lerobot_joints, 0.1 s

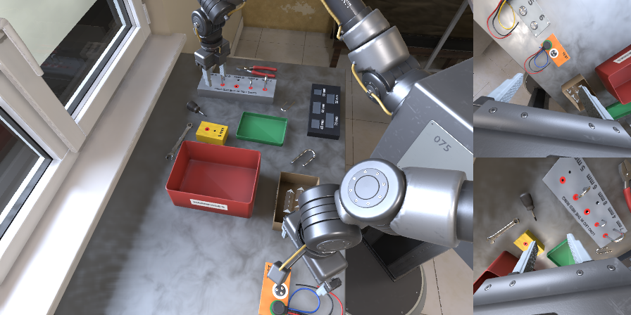R joints -16 127 -22 94 -46 33 -6, 359 -674 169, 0 0 -100, -93 -36 0, 58. L joints 144 -9 -132 100 -29 45 -156, 457 -17 258, 0 0 -100, 0 -100 0, 110. Torso joints 651. Camera 623 72 846, -22 -51 -83, -90 44 -4
{"right_j1.pos": -15.7, "right_j2.pos": 127.4, "right_j3.pos": -22.5, "right_j4.pos": 94.1, "right_j5.pos": -46.0, "right_j6.pos": 33.2, "right_j7.pos": -5.6, "right_grip.pos": 53, "left_j1.pos": 144.2, "left_j2.pos": -9.4, "left_j3.pos": -131.9, "left_j4.pos": 100.1, "left_j5.pos": -29.1, "left_j6.pos": 44.6, "left_j7.pos": -155.9, "left_grip.pos": 100, "t1.pos": 651.3}

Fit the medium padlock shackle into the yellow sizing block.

{"right_j1.pos": -15.6, "right_j2.pos": 126.6, "right_j3.pos": -28.0, "right_j4.pos": 90.2, "right_j5.pos": -42.8, "right_j6.pos": 35.1, "right_j7.pos": -19.4, "right_grip.pos": 53, "left_j1.pos": 144.2, "left_j2.pos": -9.4, "left_j3.pos": -131.8, "left_j4.pos": 100.1, "left_j5.pos": -29.2, "left_j6.pos": 44.6, "left_j7.pos": -155.9, "left_grip.pos": 100, "t1.pos": 651.3}
